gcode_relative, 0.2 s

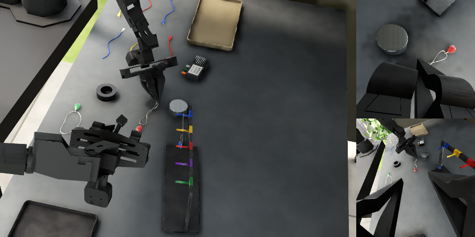R 521 -85 201, -3 87 -50, 100 4 -1, 44. L 510 202 26, 43 -48 -76, -73 -68 2, 0. Camera 788 -796 1034, -15 68 -72, 96 28 7

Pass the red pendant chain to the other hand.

T1 G91 G1 X-0.6 Y11.4 Z-4.1 A-0.2 B0.0 C0.0 S43.7
T2 G91 G1 X-2.3 Y-9.6 Z20.8 A-0.7 B-0.8 C-2.1 S0.0
